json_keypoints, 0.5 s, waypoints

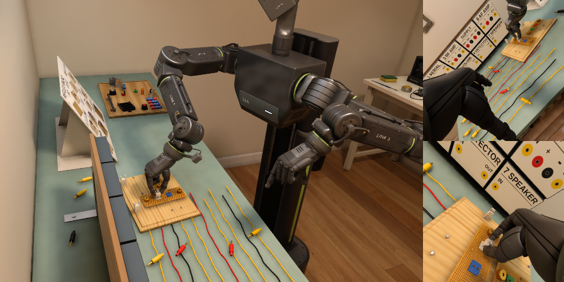R 575 69 46, 1 2 -100, 98 -19 1, 3, tips 13 28 104, 13 50 105, 6 38 53, -9 36 47, -18 35 43. L 379 362 181, 0 0 -100, -91 42 0, 60, tips 13 11 103, 13 -88 104, 5 -36 62, -9 -33 56, -18 -33 51. Base. Camera 995 784 679, -57 -67 -48, -79 61 8
{"right": {"points": [573.6, 67.1, 166.4, 563.8, 71.6, 46.4, 586.1, 67.4, 46.5], "thumb": [12.9, 28.4, 104.4], "index": [13.1, 49.6, 105.5], "middle": [5.7, 37.8, 52.8], "ring": [-8.7, 35.9, 47.0], "little": [-18.3, 35.2, 42.6]}, "left": {"points": [378.7, 361.9, 300.8, 342.5, 378.5, 180.7, 415.2, 344.7, 180.9], "thumb": [12.6, 10.7, 103.1], "index": [12.8, -87.9, 104.2], "middle": [5.4, -36.3, 62.2], "ring": [-8.6, -33.4, 55.7], "little": [-18.3, -32.9, 50.6]}, "base": [0.0, 0.0, 0.000]}

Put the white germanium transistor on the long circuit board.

{"right": {"points": [573.2, 66.7, 159.2, 564.8, 70.9, 39.1, 584.5, 67.1, 39.3], "thumb": [14.1, 43.3, 99.5], "index": [15.5, 34.6, 99.8], "middle": [5.7, 37.8, 52.6], "ring": [-9.0, 35.3, 46.8], "little": [-17.9, 35.2, 42.5]}, "left": {"points": [378.8, 361.8, 300.7, 342.5, 378.6, 180.6, 415.4, 344.8, 180.8], "thumb": [13.2, 10.0, 103.5], "index": [12.8, -89.2, 103.7], "middle": [5.4, -36.1, 62.7], "ring": [-8.3, -33.4, 56.0], "little": [-18.2, -32.9, 50.5]}, "base": [0.0, 0.1, 0.000]}
